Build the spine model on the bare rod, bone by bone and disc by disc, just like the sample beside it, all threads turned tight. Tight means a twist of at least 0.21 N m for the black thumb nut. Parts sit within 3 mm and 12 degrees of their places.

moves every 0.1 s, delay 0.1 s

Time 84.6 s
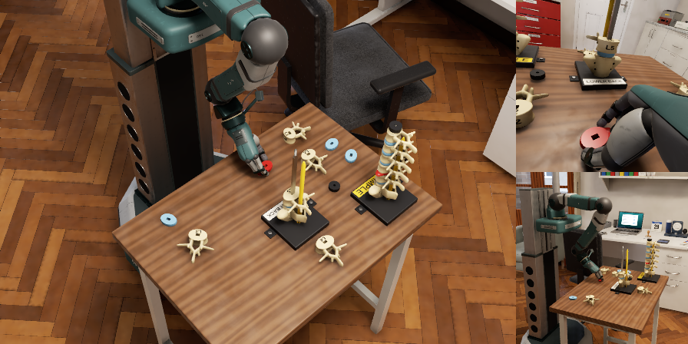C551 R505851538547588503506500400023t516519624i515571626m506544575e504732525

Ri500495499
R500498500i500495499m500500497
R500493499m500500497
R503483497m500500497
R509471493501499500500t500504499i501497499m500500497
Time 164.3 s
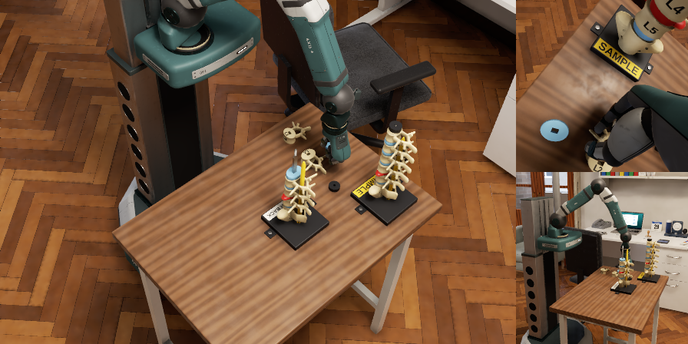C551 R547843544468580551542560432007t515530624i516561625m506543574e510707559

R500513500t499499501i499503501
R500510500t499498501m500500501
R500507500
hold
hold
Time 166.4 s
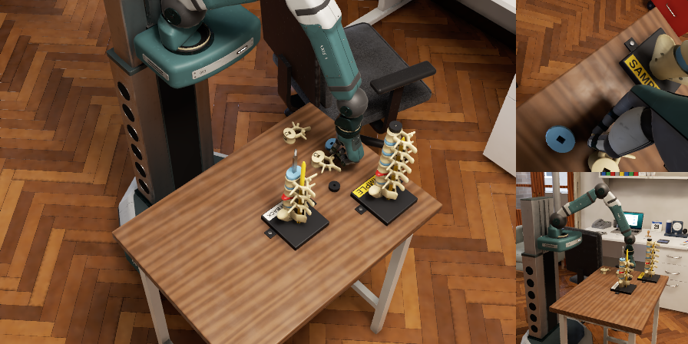C551 R555848546453580538562560450000t515539624i516554626m506543568e517714560

R514500504500482500500
R508500502500490500500m500500497
hold
hold
hold
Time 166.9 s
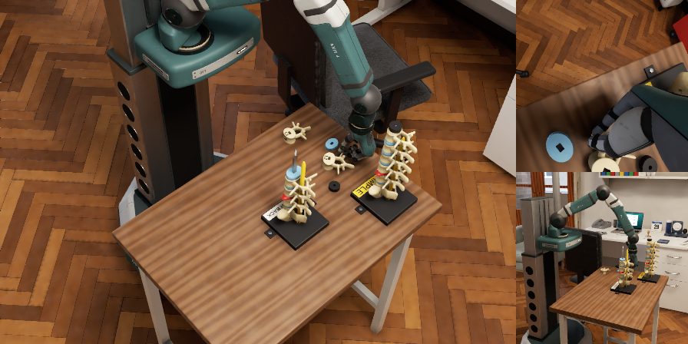C551 R560848547445580526572561466000t515539624i516554626m506544565e520717563

Rt500504499i500496499
Rt501500500i500499500
Rt500498500i500502500
Rt500496500i500504500
Rt500492499i499509499m500500502
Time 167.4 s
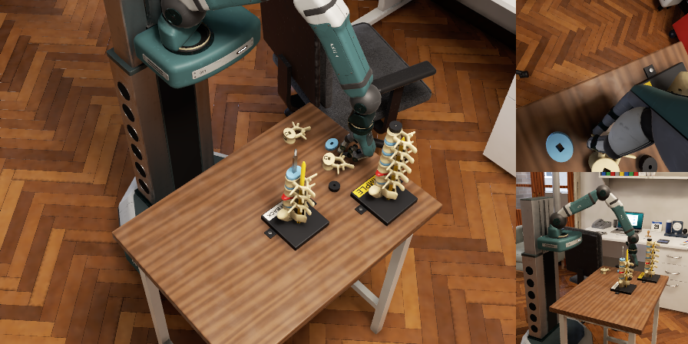C551 R560848547445580526572561466000t515537625i516556626m506544565e520717562

Rt500493500m500500505
Rt500496500m500500504
Ri500502500
Rm500500502
Rm500500502
Rm500500502
Rm500500502
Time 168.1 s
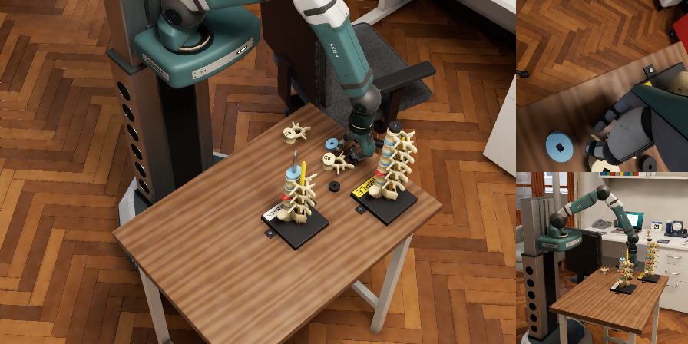C551 R560848547445580526572561466008t515530624i516564625m506543571e520717562

Rm500500502
R500497501m500500502
R500494501m500500502
R500488501499502499500
R500481500498506497500
R499478500497513492500
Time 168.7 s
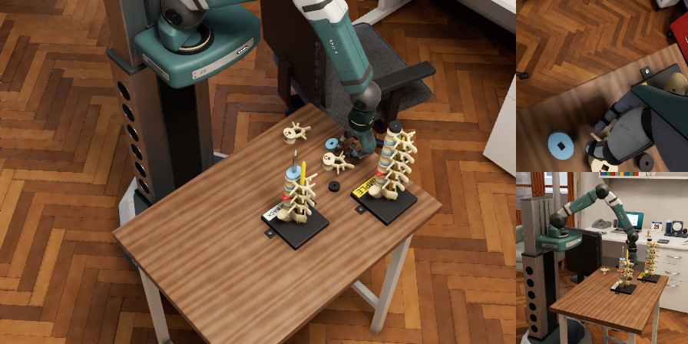C551 R560843548448581527572558462008t515530624i516564625m506543574e517713564

R496480499496522488500
R491485497495529483500
R485492494495533478500
R480499493496535475500
R475504492497534473500
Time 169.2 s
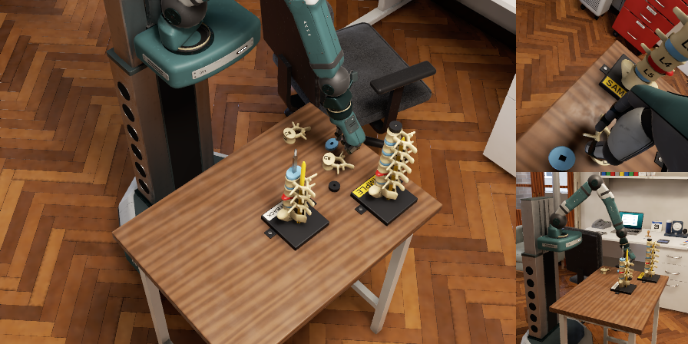C551 R557837546489593536560535428008t515530624i516564625m506543574e508702566

R473507493498531472500
R473508494499528471500
R477507495499522475500
R484505497499515482500
R491503498500508489500
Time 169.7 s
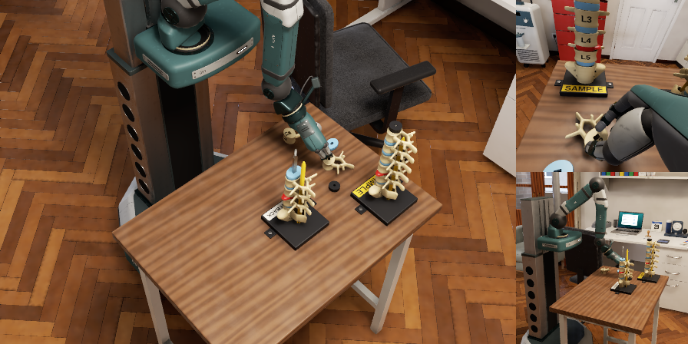C551 R547840543548584525528512405008t515530624i516564625m506543574e508705559

R496501499500504495500
R499500499
hold
hold
R503502498499499501500t500487500i499512500
R505504496t500485500i499514500
